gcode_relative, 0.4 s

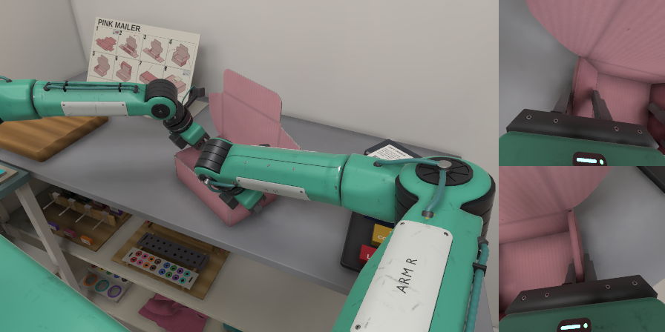R 599 35 870, 48 -17 -86, -32 -95 0, 9. L 671 233 905, 43 -23 -87, -31 -95 9, 40. Base. Camera 99 -220 1423, 69 38 -61, 51 -86 4

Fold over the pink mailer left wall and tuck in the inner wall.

T1 G91 G1 X0.0 Y-0.3 Z0.0 A0.0 B0.0 C0.0 S0.5
T2 G91 G1 X1.6 Y7.2 Z-16.2 A3.4 B-5.3 C-0.2 S21.4
